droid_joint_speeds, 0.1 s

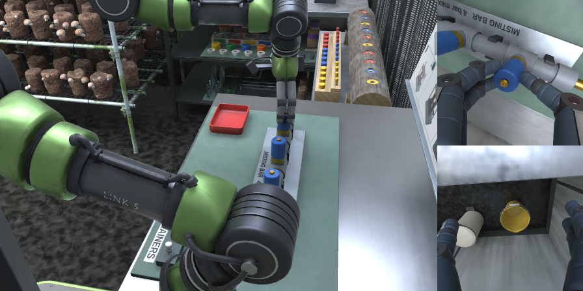R joints 5 45 32 -3 -116 -5, 624 -270 88, 0 0 -100, 100 0 0, 126, tips 0 -75 146, 12 74 147, -12 74 147. L joints 5 37 51 -22 -90 -85, 683 276 114, 6 -31 -95, -16 94 -31, 20, tips 0 19 143, 12 -18 146, -12 -19 146. Torso joints 829. Base. Camera 728 -549 617, -20 79 -58, 98 21 -4

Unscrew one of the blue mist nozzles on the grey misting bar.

[0.00, 0.00, 0.00, 0.00, 0.00, 0.00, 0.00, 0.000, 0.000, 0.000, 0.000, 0.000, 0.000, 0.000, 0.000, 0.000, -0.02, -0.05, 0.09, 0.49, -0.72, 2.21, 0.96, 0.000, 0.000, 0.000, 0.000, 0.000, 0.000, 0.000, 0.000, 0.000, 0.000, 0.000, 0.000, 0.00]
